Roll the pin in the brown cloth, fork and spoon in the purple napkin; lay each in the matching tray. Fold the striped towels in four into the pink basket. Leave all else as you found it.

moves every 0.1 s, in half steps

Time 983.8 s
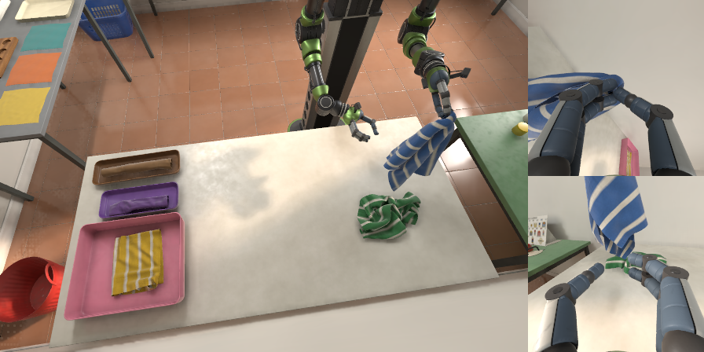C564 R610718405554506416416500446033t500475646i512525647m488525646e548678518 L639651378507520402453414479000t500505642i512493645m488495643e664681515

R505488491493508495500 L494478489507480535500
R507486491492508497500i500499500m500499500 L494478489513482536500
R507486491494508497500 L492476487515482537500
R507486491494510497500t500501500i500499500 L492478489517482537500
R507486491495510495500 L492478489519484535500
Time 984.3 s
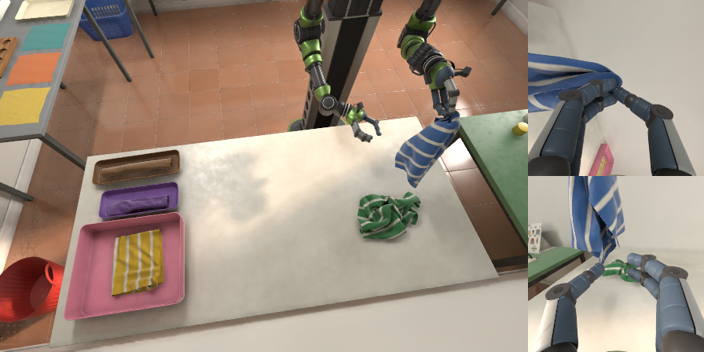C564 R612716402549501413413500451031t500475646i512524646m488524646e546678517 L637647375514530406481407467000t500505642i512493645m488496643e661681507

R507486491494510497500 L494478489519486533500
R507488493496508497500 L493480491518488529500
R505490495 L495484495515492523500
R502492498498504500500 L496490497510496514500
R502494500498502500500
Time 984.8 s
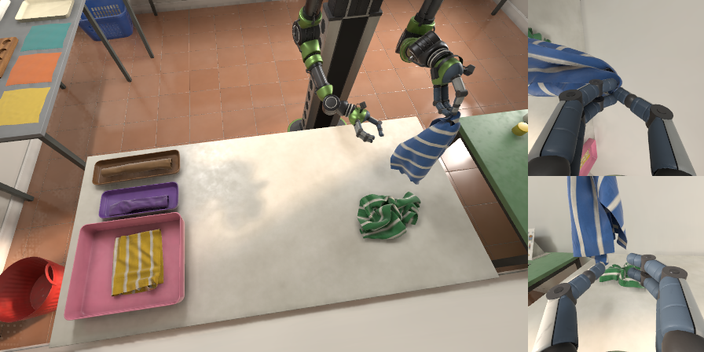C564 R613713400544498410410500456030t500476646i512523646m488524646e545678516 L636644372514544411501410456000t500505642i512493645m488496643e657680497

hold
hold
hold
hold
hold
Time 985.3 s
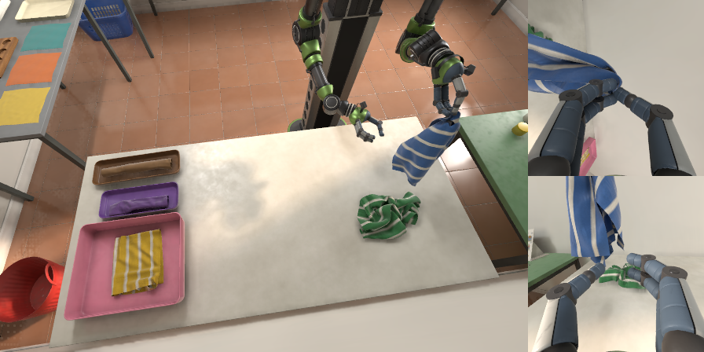C564 R613713400544497410410500456030t500476646i512523646m488524646e545678516 L636644372514545412502411455000t500505642i512493645m488496643e657680497

hold
hold
L501498504
hold
hold
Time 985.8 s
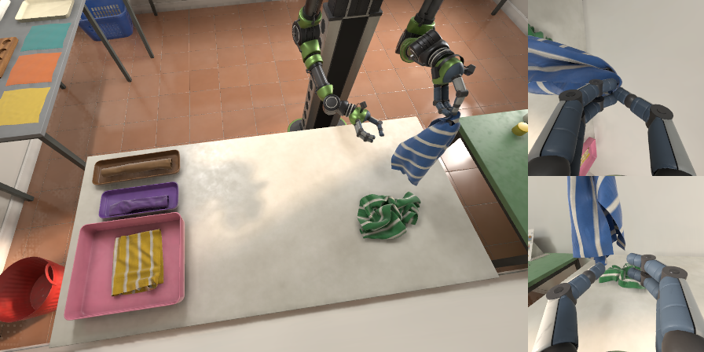C564 R613713400544497410410500456030t500476646i512523646m488524646e545678516 L636644372514545412502411455000t500505642i512493645m488496643e657680497

hold
hold
hold
hold
hold
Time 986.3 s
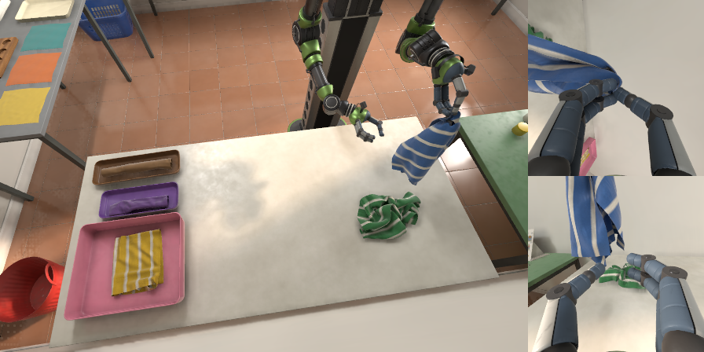C564 R613713400544497410410500456030t500476646i512523646m488524646e545678516 L636644372514545412502411455000t500505642i512493645m488496643e657680497

hold
hold
hold
hold
hold
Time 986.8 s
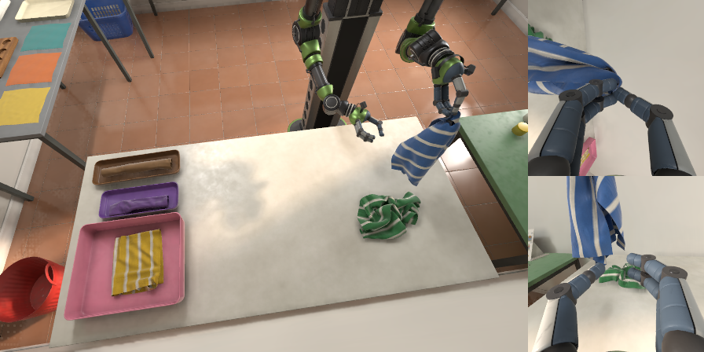C564 R613713400544497410410500456030t500476646i512523646m488524646e545678516 L636644372514545412502411455000t500505642i512493645m488496643e657680497

hold
hold
hold
hold
hold
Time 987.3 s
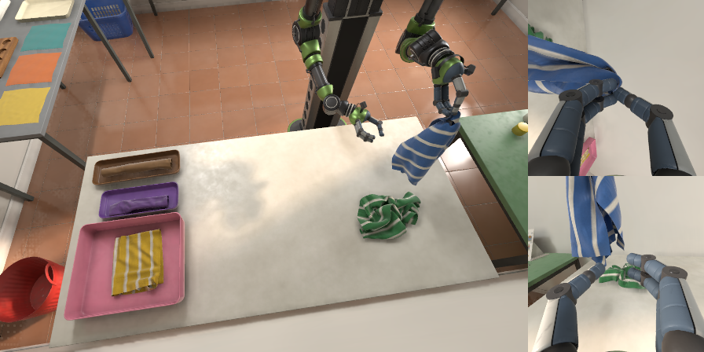C564 R613713400544497410410500456030t500476646i512523646m488524646e545678516 L636644372514545412502411455000t500505642i512493645m488496643e657680497

hold
hold
hold
hold
hold
hold
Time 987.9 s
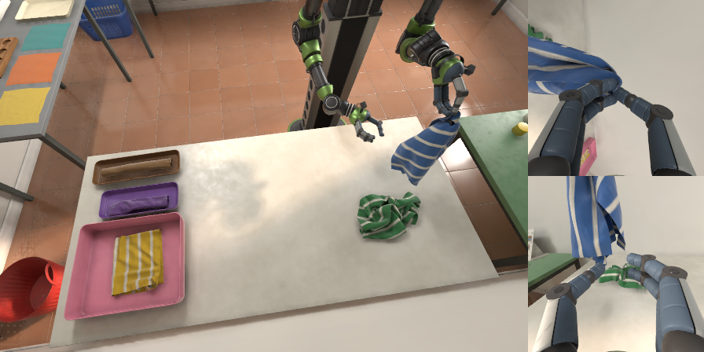C564 R613713400544497410410500456030t500476646i512523646m488524646e545678516 L636644372514545412502411455000t500505642i512493645m488496643e657680497

hold
hold
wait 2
R501498496498500500500t500501500
R502498486
R506498473496500497500t500504499i500498500m500498500
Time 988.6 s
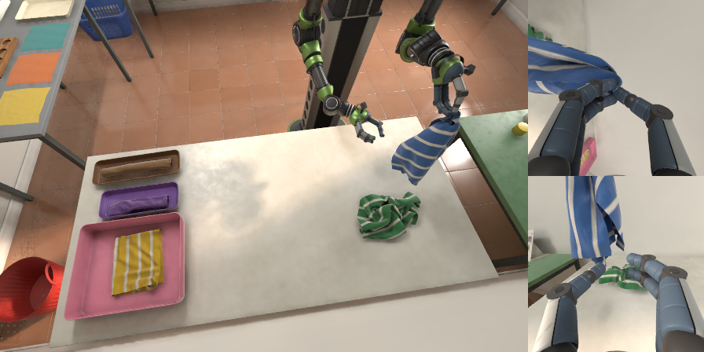C564 R613713399544496410410500456029t500477646i512523646m488524646e545679515 L636644372514545412502411455000t500505642i512493645m488496643e657680497

R510500461496500497500t500501500
R511498453494500497500t500503499
R512498449494500497500t500500501m500498500
R512496447494500497500t500503500i500498500
R512496447494500497500t500500501i500499500
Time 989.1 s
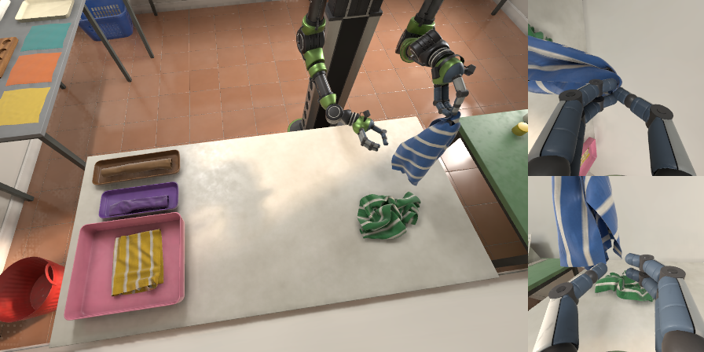C564 R615713388544492410410500456024t500480645i512521646m488521646e549681506 L636644372514545412502411455000t500505642i512493645m488496643e657680497

R512496449
R512498451496500499500t500499500
R508498461496500499500
R507498471
R502498484
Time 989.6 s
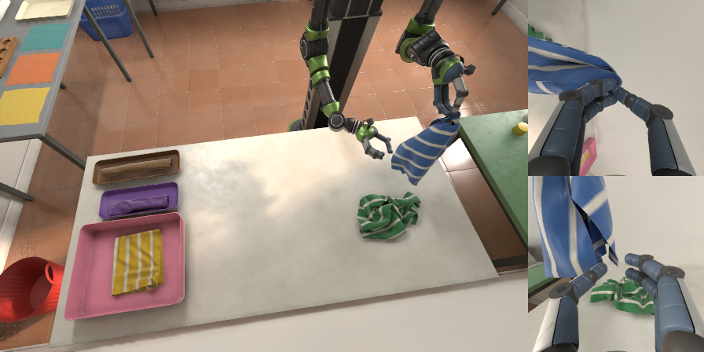C564 R617712379544489411410500456024t500479646i512520646m488521646e553681496 L636644372514545412502411455000t500505642i512493645m488496643e657680497

hold
R500498500
hold
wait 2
R502500498
R505500493498498498500
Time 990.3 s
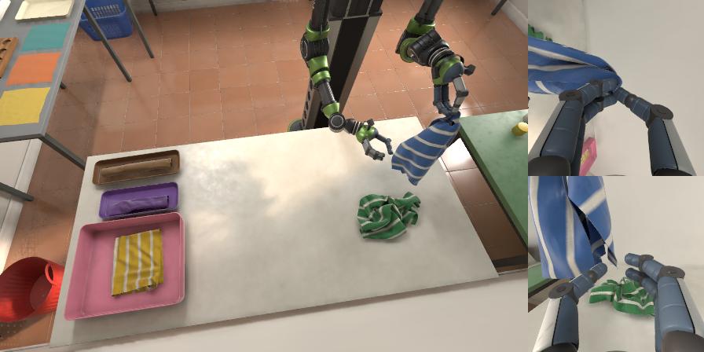C564 R618713378544489411410500456024t500479646i512520646m488521646e553681495 L636644372514545412502411455000t500505642i512493645m488496643e657680497

R508500485496498497500
R511500479494496497500
R512502476492496497500
R514500472492494497500
R516500472492492497500
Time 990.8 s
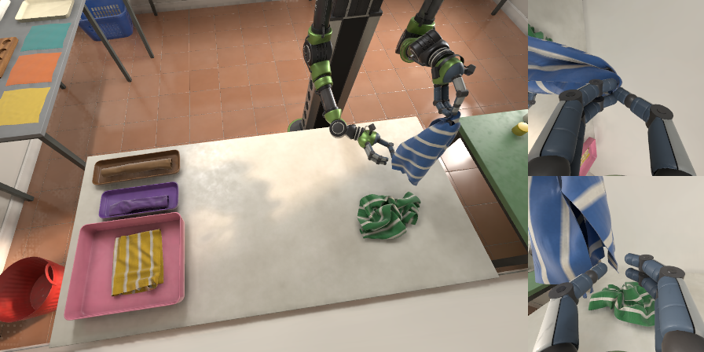C564 R620713373546484413412500453024t500479646i512520646m488521646e555681487 L636644372514545412502411455000t500505642i512493645m488496643e657680497

R518498472492492497500
R518500474493492495500
R518498476493492495500
R515498480494492497500
R510498485496494497500
